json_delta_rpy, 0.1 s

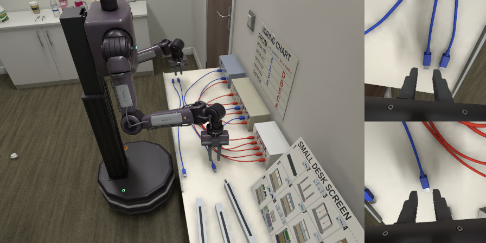R 416 -496 813, -4 -26 -97, 99 -16 0, 25. L 358 228 815, 2 25 -97, -100 -6 -3, 25. Base. Camera 205 -1257 1699, 8 75 -65, 99 -14 -4

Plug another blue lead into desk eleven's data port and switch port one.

{"right": {"position": {"x": 0.3, "y": -0.6, "z": -2.4}, "rotation": {"roll": -0.1, "pitch": 0.1, "yaw": -0.2}}, "left": {"position": {"x": -0.3, "y": 0.0, "z": -2.1}, "rotation": {"roll": 0.1, "pitch": 0.5, "yaw": 0.3}}}
